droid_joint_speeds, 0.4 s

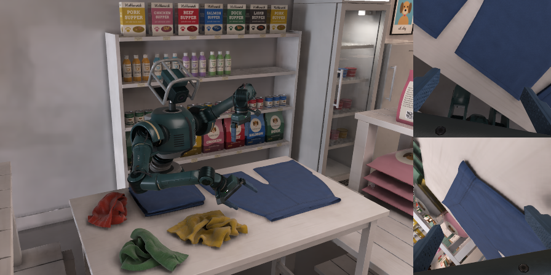R joints 65 48 -53 82 -83 57 -105, 624 -207 979, 48 64 -60, -59 -27 -76, 110. L joints 128 27 -98 95 -56 97 -113, 408 85 1131, 0 0 -100, 0 -100 0, 110. Torso joints 347. Base. Camera 1330 -1402 1723, -57 75 -33, 79 61 1

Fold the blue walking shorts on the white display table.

[0.62, -0.44, -0.82, -0.32, -0.20, 0.08, -0.45, 0.00, 0.00, 0.00, 0.00, 0.00, 0.00, 0.00, 0.00, 0.00, 0.001, 0.000, 0.000, 0.000]
